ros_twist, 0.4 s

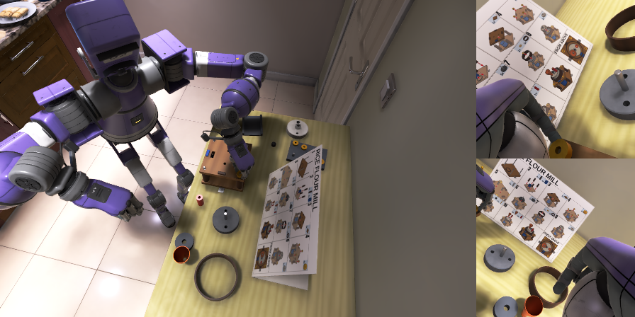R 458 -215 1163, 0 0 -100, 80 61 0, 28, tips 15 17 124, 15 76 125, 6 44 74, -10 40 66. L 496 150 976, 1 2 -100, -99 11 -1, 10, tips 15 -29 124, 15 -62 125, 6 -45 63, -11 -43 55. Base. Camera 831 -182 1786, -40 38 -83, 68 74 1

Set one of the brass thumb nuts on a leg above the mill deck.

right_twist: {linear: {x: 0.000, y: 0.000, z: 0.000}, angular: {x: 0.00, y: 0.00, z: 0.00}}
right_gripper: {position: 0.028}
right_thumb: {thumb_x: 0.000, thumb_y: 0.000, thumb_z: 0.000}
right_index: {index_x: 0.000, index_y: 0.000, index_z: 0.000}
right_middle: {middle_x: 0.000, middle_y: 0.000, middle_z: 0.000}
right_ring: {ring_x: 0.000, ring_y: 0.000, ring_z: 0.000}
left_twist: {linear: {x: -0.003, y: 0.000, z: 0.000}, angular: {x: 0.00, y: 0.00, z: 0.00}}
left_gripper: {position: 0.017}
left_thumb: {thumb_x: -0.003, thumb_y: 0.043, thumb_z: 0.009}
left_index: {index_x: -0.006, index_y: -0.041, index_z: 0.009}
left_middle: {middle_x: 0.000, middle_y: 0.000, middle_z: 0.000}
left_ring: {ring_x: 0.000, ring_y: 0.000, ring_z: 0.000}
cmd_vel: {linear: {x: 0.000, y: 0.000}, angular: {z: 0.000}}
